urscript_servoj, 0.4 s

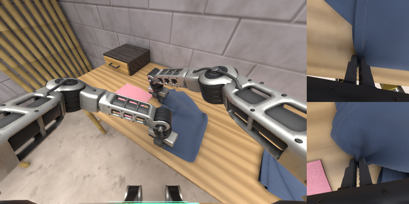R joints 81 -6 -119 38 -87 68 -100, 574 -46 816, 13 -18 -97, -53 -84 9, 7. L joints 73 9 -107 104 -110 71 -113, 293 -44 814, -4 -8 -100, -54 -84 9, 6. Torso joints 435. Base. Head 0 48. Camera 118 0 1306, 67 0 -74, 0 -100 0
servoj([1.4076, -0.1070, -2.0712, 0.6585, -1.5229, 1.1890, -1.7451]) # right
rq_move(239) # right
servoj([1.2823, 0.1516, -1.8654, 1.8152, -1.9118, 1.2437, -1.9652]) # left
rq_move(240) # left
set_torso([0.435])
set_base([0.000, 0.000, 0.0000])
set_head([0.0011, 0.8390])

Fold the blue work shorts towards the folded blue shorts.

servoj([1.4158, -0.0841, -2.0747, 0.6994, -1.5267, 1.1833, -1.7274]) # right
rq_move(237) # right
servoj([1.2704, 0.1638, -1.8599, 1.8147, -1.9049, 1.2211, -1.9816]) # left
set_base([0.000, 0.000, -0.0002])
